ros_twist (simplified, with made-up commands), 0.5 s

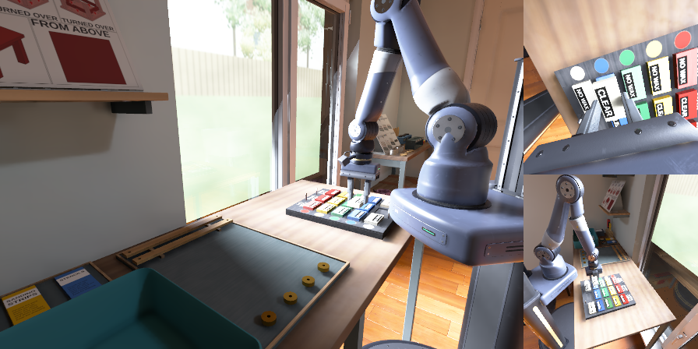R 180 -235 88, 1 1 -100, 70 -71 0, 39. Base. Camera 603 598 395, -12 -96 -24, -99 13 -1

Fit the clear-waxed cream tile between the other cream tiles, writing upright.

twist: {linear: {x: -0.167, y: -0.034, z: -0.037}, angular: {x: 0.00, y: 0.00, z: 0.00}}
gripper: {position: 0.030}
cmd_vel: {linear: {x: 0.000, y: 0.000}, angular: {z: 0.000}}
